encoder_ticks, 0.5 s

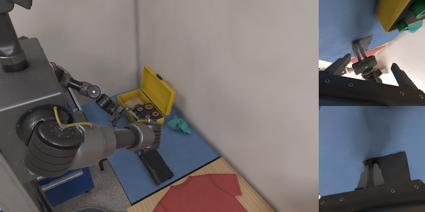R joints 57 -11 -120 47 -38 -3 64, 456 76 15, 1 26 -97, 100 -4 0, 11. L joints 15 46 -53 88 -21 13 166, 457 197 121, 40 -80 -45, 79 5 61, 108. Torso joints 931. Base. Camera 88 -672 1072, 41 64 -65, 85 -52 3
2701,1924,681,2588,1611,2014,2781,11,2222,2567,1447,3049,1804,2193,3935,108,931,0,0,2048

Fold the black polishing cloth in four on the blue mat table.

2695,1905,674,2532,1607,2048,2764,0,2224,2566,1447,3046,1802,2194,3936,108,931,0,0,2048
